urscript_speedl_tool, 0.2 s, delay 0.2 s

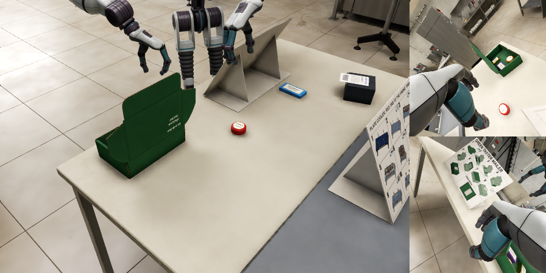R -211 689 1285, 0 99 -17, 98 -3 -18, 52, tips 22 22 153, 30 94 154, 6 94 155. L 118 522 1079, 16 98 -15, 66 1 75, 86, tips 22 -4 153, 30 -111 155, 6 -111 154. Base. Camera 1618, 0 63 77, 100 0 0

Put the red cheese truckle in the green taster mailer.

speedl(in_tool([-0.073, 0.098, -0.016, 0.02, 0.01, 0.19]), a=5) # right
rq_move(142) # right
set_thumb([0.000, 0.000, 0.000]) # right
set_index([0.000, 0.000, 0.000]) # right
set_middle([0.000, 0.000, 0.000]) # right
speedl(in_tool([0.000, 0.000, 0.000, 0.00, 0.00, 0.00]), a=5) # left
rq_move(71) # left
set_thumb([0.000, 0.000, 0.000]) # left
set_index([0.000, 0.000, 0.000]) # left
set_middle([0.000, 0.000, 0.000]) # left
set_base([0.000, 0.000, 0.00])
